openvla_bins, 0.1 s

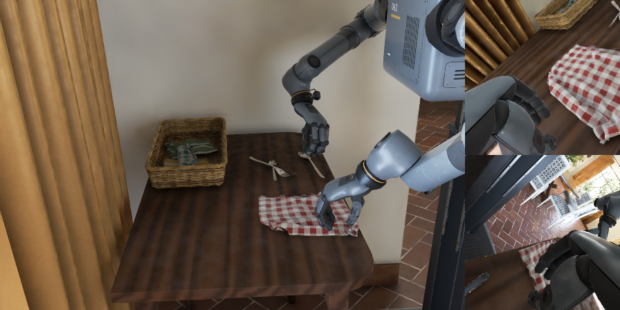R 232 -16 1375, -15 97 20, 51 25 -82, 26, tips 17 25 123, 25 68 125, 6 68 125, -14 68 121. L 244 144 1060, 10 86 50, 94 8 -33, 26, tips 17 -26 124, 25 -68 125, 6 -68 125, -14 -68 121. Base. Camera 648, -4 -92 -40

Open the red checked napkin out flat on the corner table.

128 128 128 128 129 128 70 128 128 128 128 128 128 128 128 128 128 128 128 128 128 128 128 128 128 71 128 129 128 128 127 128 128 127 128 128 127 129 128 128 128
